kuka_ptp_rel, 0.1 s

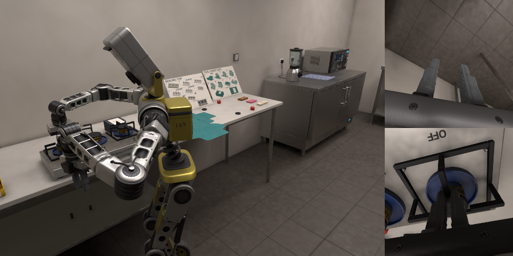R joints 93 35 -94 87 -100 93 -67, 522 -205 128, 11 -21 -97, 87 49 0, 8. L joints 55 72 -42 128 91 -108 102, 332 300 163, 0 0 -100, -77 63 0, 30. Torso joints 438. Base. Camera 83 1168 702, -17 -91 -37, -98 19 -3

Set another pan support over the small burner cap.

R: PTP_REL {A1 -0.23, A2 0.13, A3 0.07, A4 -0.07, A5 0.19, A6 -0.21, A7 -0.17}
R: GRIP(18.8)
